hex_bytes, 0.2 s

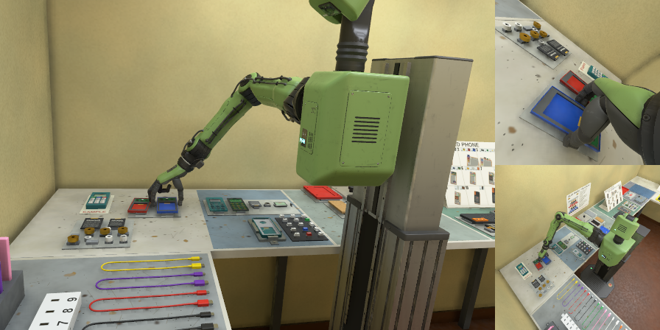R -254 454 1256, -2 100 0, -97 -2 -22, 75, tips 15 2 124, 24 91 125, 6 91 125, -10 40 66. Base. Camera 478, 2 23 97, 100 -7 0

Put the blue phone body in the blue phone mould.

8008008008008008007358008617FA8017B18008017BD800800800800800800800
